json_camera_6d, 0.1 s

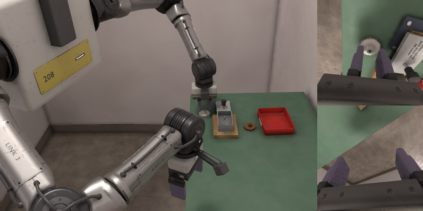R 74 192 852, 9 83 55, -48 52 -70, 94. L 188 1 1348, 9 83 56, 99 -5 -8, 27. Camera 808, -9 -83 -55
{"right": {"position": [0.074, 0.192, 0.852], "rotation": [0.871, 0.205, -0.447, -0.484, 0.522, -0.703], "gripper": 0.094}, "left": {"position": [0.188, 0.001, 1.348], "rotation": [0.040, -0.560, 0.827, 0.995, -0.053, -0.085], "gripper": 0.027}}

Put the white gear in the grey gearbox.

{"right": {"position": [0.074, 0.192, 0.852], "rotation": [0.870, 0.206, -0.448, -0.485, 0.521, -0.702], "gripper": 0.094}, "left": {"position": [0.189, 0.016, 1.357], "rotation": [0.041, -0.560, 0.827, 0.995, -0.053, -0.085], "gripper": 0.027}}
